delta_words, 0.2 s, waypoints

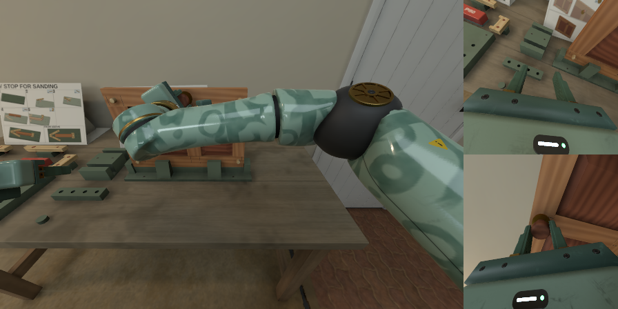R -134 130 427, -1 6 100, 47 88 -5, 34. L -442 255 278, -17 61 78, 98 0 21, 52. Base. Head 0 36. Camera 428, 0 59 81, 100 0 0

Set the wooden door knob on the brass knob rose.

R down 2 near 7 tipaway 1 cw 1 tipleft 8 close 10 L right 0 B500500500
